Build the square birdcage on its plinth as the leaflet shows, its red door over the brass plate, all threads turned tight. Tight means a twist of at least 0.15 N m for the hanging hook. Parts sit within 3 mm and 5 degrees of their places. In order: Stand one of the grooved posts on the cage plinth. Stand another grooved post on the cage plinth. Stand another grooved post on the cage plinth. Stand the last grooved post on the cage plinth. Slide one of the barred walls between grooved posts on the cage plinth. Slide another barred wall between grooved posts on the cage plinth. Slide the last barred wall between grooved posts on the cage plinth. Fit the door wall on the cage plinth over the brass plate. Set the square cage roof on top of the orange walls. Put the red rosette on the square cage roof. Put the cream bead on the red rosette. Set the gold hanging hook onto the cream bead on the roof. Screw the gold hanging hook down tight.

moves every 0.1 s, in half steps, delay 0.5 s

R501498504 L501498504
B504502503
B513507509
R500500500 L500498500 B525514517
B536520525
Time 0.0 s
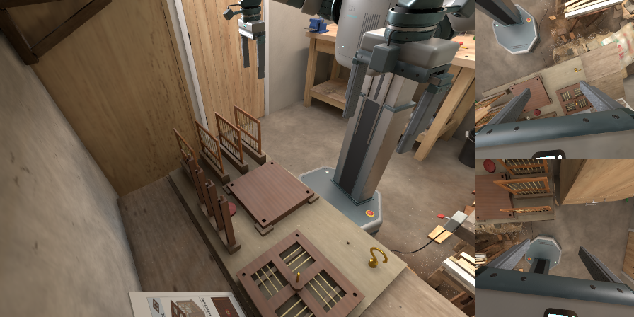C541 R507581470500600500464500593128e497509554 L563572345500600500536500407128e646489336

B543525530
B546526531
B542524529
B534519524
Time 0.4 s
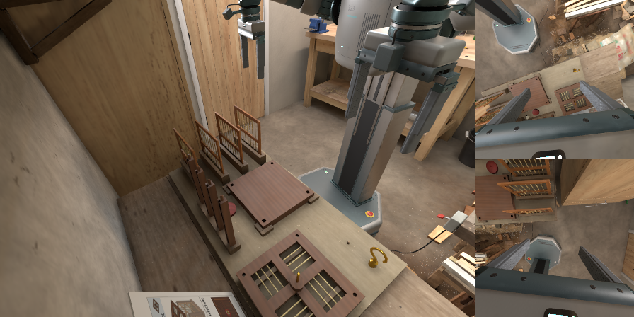C541 R505580464500600500462500592128e492509547 L563571341500600500539500408128e646489332

B523513517
B511506508
hold
hold
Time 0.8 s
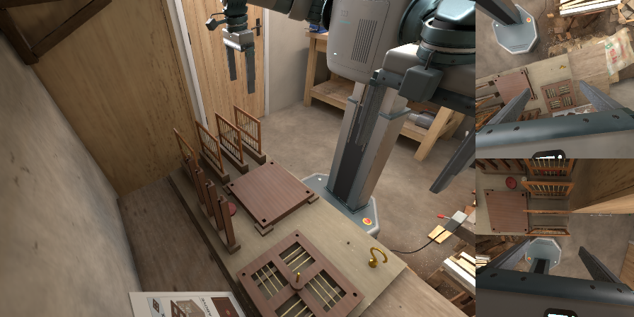C541 R494582437500600501455500589128e478509525 L562572319500600501546500411128e646489320

hold
hold
hold
hold
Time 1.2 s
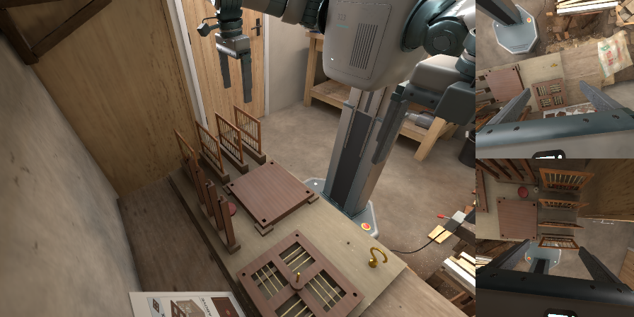C541 R492581425500600501451500587128e469508508 L564572309500600501549500413128e649489312

hold
hold
hold
hold
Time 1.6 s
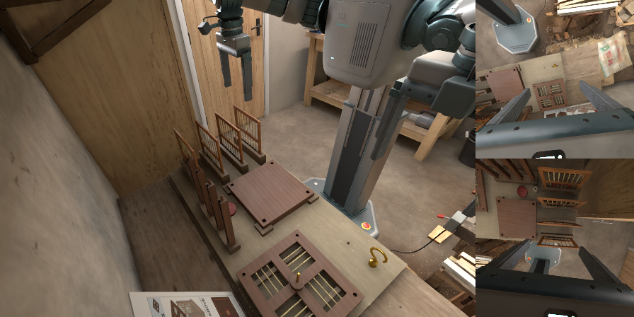C541 R492581425500600500451500587128e469509507 L564572310500600500549500413128e648489312

hold
hold
hold
L502496503
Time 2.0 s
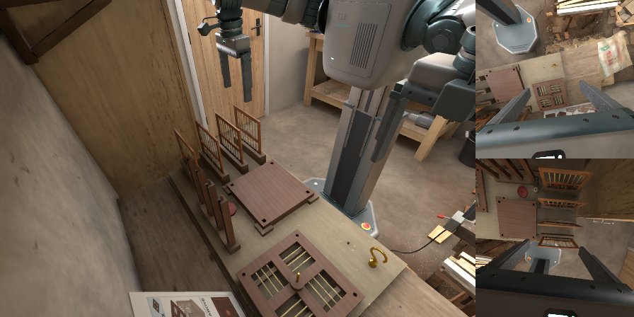C541 R492581425500600500451500587128e469509507 L564571310500600500549500413128e648489312

L506496501500498500500
L509498498501496502500
L512500496501494502500
L515500494500492503500
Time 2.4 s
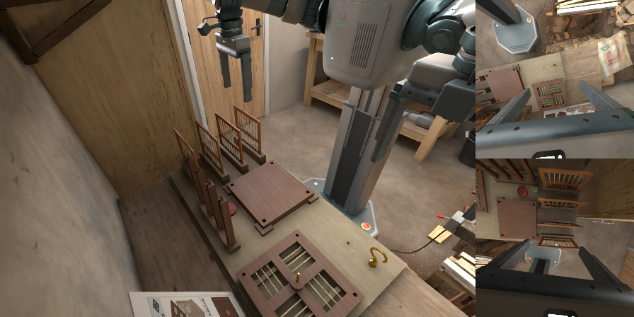C541 R492581425500600500451500587128e469509507 L564572309500600500549500413128e648489312

L520500490500490503500e518506501
L522500489501490504500e524508502
L525502486504488505500e527510502
L528504487504486505500e530516500
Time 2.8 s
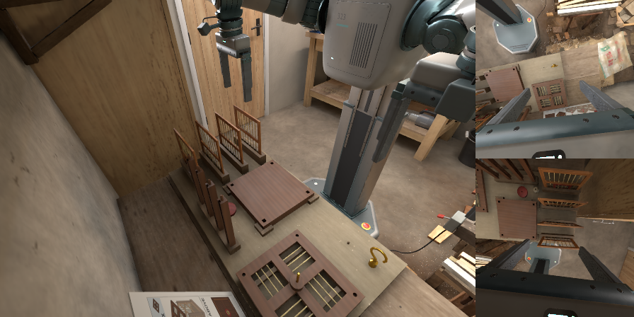C541 R492581425500600500451500587128e469509507 L565572309500600501551501414128e649490312

L529508485504484505500e533520497
L532510486505484506500e536524498
L532512486506484505500
L533514487508482507500
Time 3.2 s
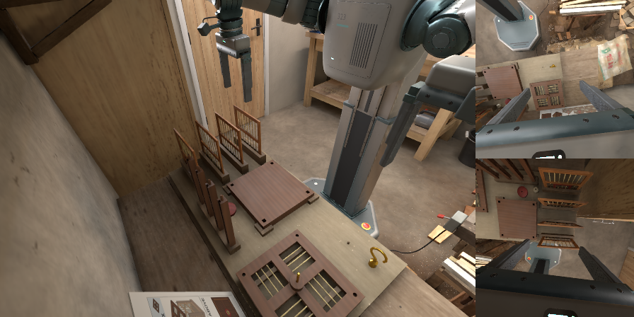C541 R492581425500600500451500587128e469509507 L568572307497600502556503417128e654492312

L533518490508482507500e542538499
L530522493509480508500e542542499
L528526497510482507500e536542498
L524530499510482507500e536552495
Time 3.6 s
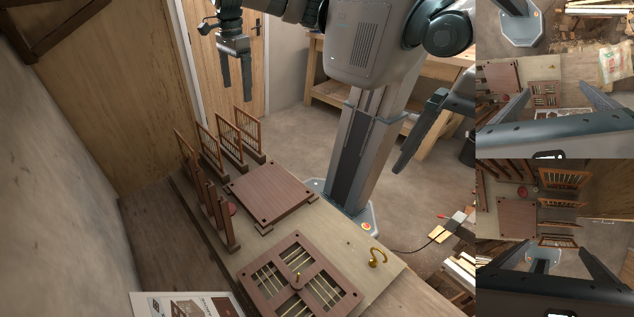C541 R492581425500600500451500587128e469508507 L573574304493600504563508423128e662496312

L521534502513482508500e534556495
L515538506513482508500e530564493
L510540513514484509500
L503544518516486508500e521572492
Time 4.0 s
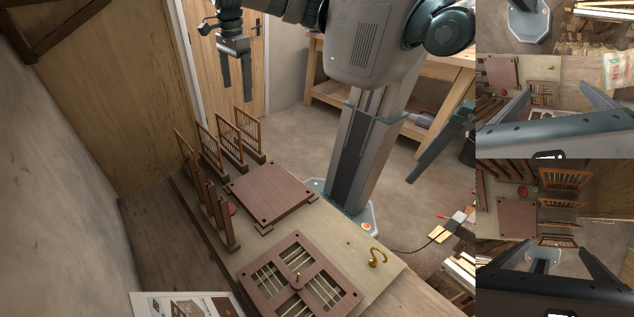C541 R492581425500600500451500587128e469509507 L578578302488599509571515431128e670504311

L495546524516486508500e516572491
L489546528518488507500e505582486
L478546534519490508500e499586486
L470546540519492508500e492594483
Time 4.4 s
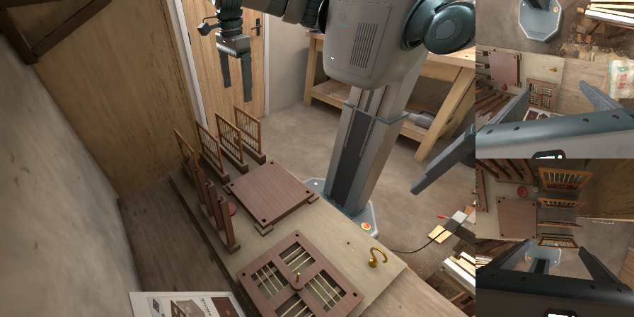C541 R492581425500600500451500587128e469509507 L581584302482597515576524440128e676515311

L462544546519494508500e484590482
L454542552518498507500
L447538555518500507500e460588477
L440534560516502505500e452584479
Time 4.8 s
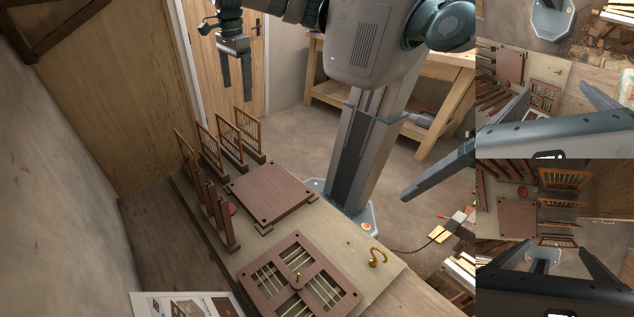C541 R492581425500600500451500587128e469509507 L579593306476594524579533449128e678527309

L434528565516504505500e442574479
L430524570515506504500e432570479
L428520574512508503500e424560480
L428516577510510503500e420550480
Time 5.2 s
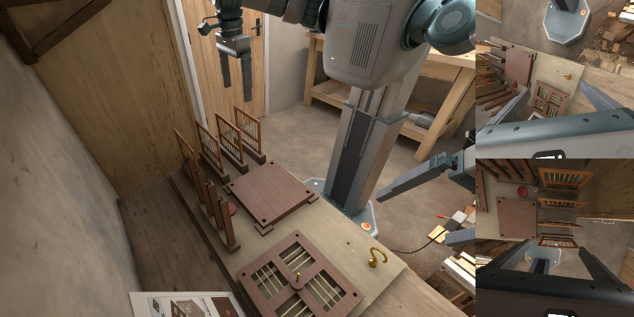C541 R492581425500600500451500587128e469509507 L571600313471590533579542455128e675541306

L428512580508512501500e413540481
L428506580506514501500e404534482
L429504581504514499500e402524484
L433500581502516499500e399514486
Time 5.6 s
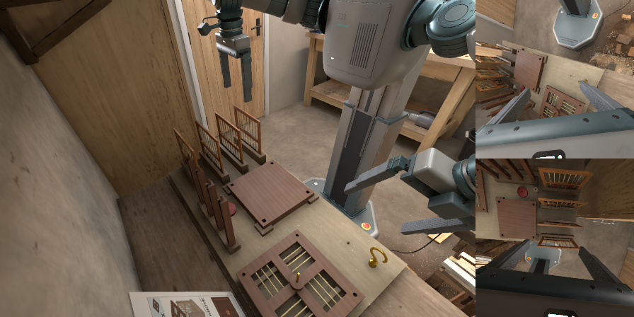C541 R492581425500600500451500587128e469509507 L561605323470586541577547457128e668550304

L438498580499516498500e400502488
L441496577496518498500e397494490
L446496574492518496500e394484492
L450494570491518494500e398474494
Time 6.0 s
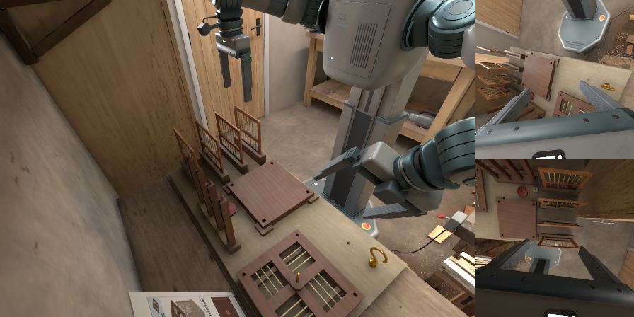C541 R492581425500600500451500587128e469509507 L549607336473584547573550454128e654558301

L457492565489516496500e397464500
L462492559486516495500e404460502
L467492553484516495500e406456506
L471492545484514495500e412452509
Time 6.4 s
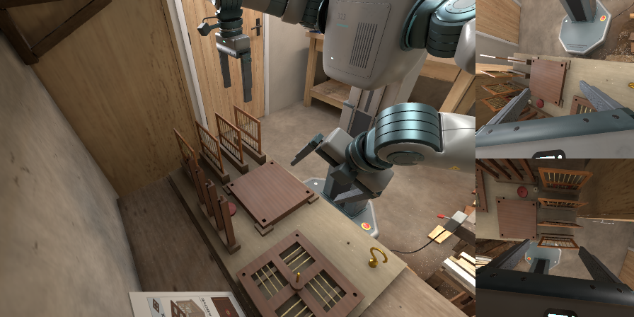C541 R492581425500600500451500587128e469509507 L537608350480585549569548445128e632558298

L475490539482512496500e418446512
L477490532481512494500e424440512
L481490527479512496500e428438517
L484490519479510496500e430438520
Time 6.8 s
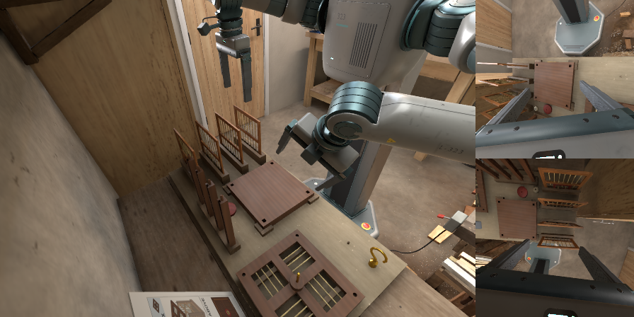C541 R492581425500600500451500587128e469508507 L529607360488589544564541435128e616551298

L485490514478508497500e442436519
L489490508478508497500e446436521
L491492504478506497500e450438523
L493490500480506497500e455442524
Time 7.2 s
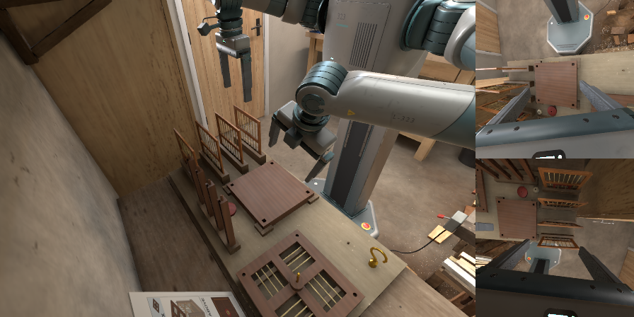C541 R492581425500600500451500587128e469508507 L526606365493593536561533428128e606544299

L493490498480504497500e458446524
L495488494480504497500e464450522
L495488494483502498500e468454521
L496488491484502499500e474454522
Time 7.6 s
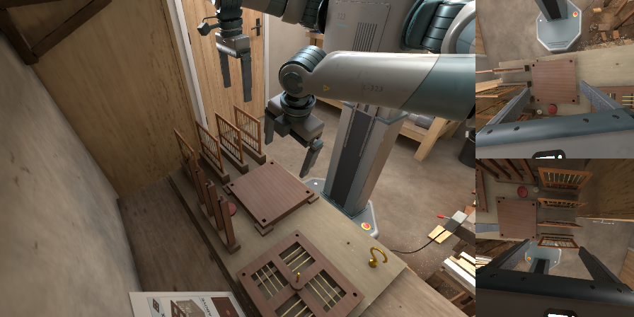C541 R492581425500600500451500587128e469508507 L523604367497597523557520420128e594531303

L496490491486500498500e477458520
L498490491487502500500e482462519
L500492493489500498500e482472516
L500492493490500500500e487478512
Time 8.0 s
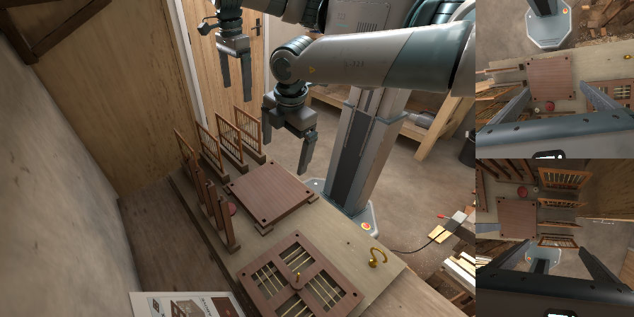C541 R492581425500600500451500587128e469508507 L521603366499599512555510417128e588521307

L501494494493500500500e488484511
L500494497494500499500
L502496499
hold
